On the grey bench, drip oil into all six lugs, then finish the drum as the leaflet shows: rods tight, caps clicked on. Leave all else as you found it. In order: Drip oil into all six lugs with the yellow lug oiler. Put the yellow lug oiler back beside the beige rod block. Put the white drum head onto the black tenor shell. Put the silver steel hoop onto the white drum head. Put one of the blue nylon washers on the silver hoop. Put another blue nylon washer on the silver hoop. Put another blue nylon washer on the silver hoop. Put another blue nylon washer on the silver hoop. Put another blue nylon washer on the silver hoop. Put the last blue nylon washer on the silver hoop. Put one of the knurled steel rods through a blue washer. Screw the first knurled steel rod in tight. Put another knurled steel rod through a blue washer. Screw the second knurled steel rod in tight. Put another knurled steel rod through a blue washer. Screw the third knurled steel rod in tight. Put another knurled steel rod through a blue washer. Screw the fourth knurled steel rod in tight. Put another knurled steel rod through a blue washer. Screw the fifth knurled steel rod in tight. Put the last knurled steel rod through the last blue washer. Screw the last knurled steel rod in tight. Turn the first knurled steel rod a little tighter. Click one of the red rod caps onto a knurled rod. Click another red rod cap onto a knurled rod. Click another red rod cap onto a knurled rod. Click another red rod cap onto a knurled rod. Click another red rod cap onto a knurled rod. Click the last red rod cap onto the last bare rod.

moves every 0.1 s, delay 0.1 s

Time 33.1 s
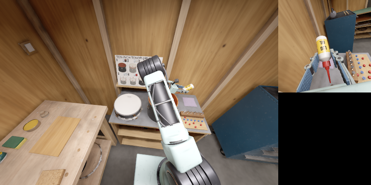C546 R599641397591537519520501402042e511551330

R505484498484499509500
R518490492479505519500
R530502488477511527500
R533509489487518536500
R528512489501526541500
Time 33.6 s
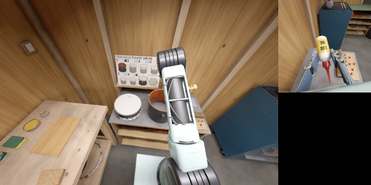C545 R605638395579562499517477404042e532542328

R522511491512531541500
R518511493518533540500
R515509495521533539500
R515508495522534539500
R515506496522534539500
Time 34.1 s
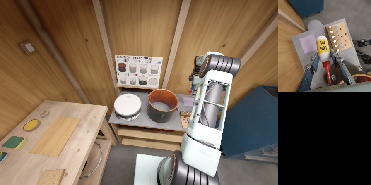C546 R616643390518598489480492402042e573546321

R514506497523533538500
R515506497524533538500
R517507496524533539500
R521508495524532538500
R524511494523533536500
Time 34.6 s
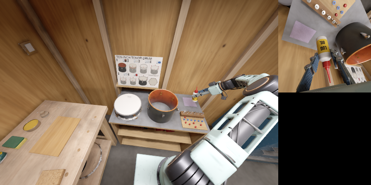C546 R623646389457582538429495430042e606556297

R527522494517531520500
R527537493506526498500e514508466
R517545494496518485500e503495485
R508547496491510480500e498493499
R503546498492504485500
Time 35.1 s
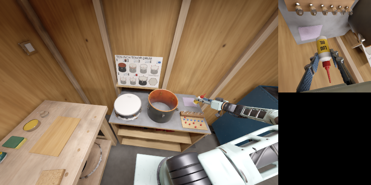C545 R637661386471552580405489472042e620567276

R500546498
R500537499
R499523499
R499513500
R500510500499500499518
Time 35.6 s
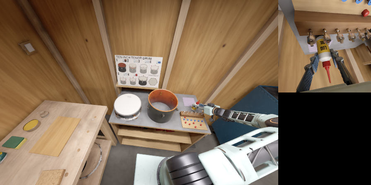C546 R638681385481561577403500476042e621576278

R500506500
R500502500500500500500
hold
R500500500
hold
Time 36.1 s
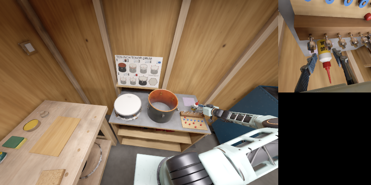C546 R638684385481561577403500476060e622578278

hold
R502494492
R503487483500500501500
R505475470498500506500
R501467462495500512460
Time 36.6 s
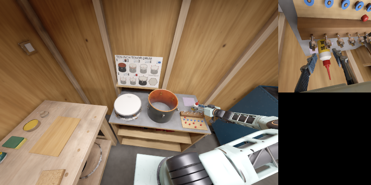C546 R639682383481561577403500476060e622576275

R483463465491500518460
R461465475487499523460
R447467484484496523500
R442470489482493521500
R441472490479491516500
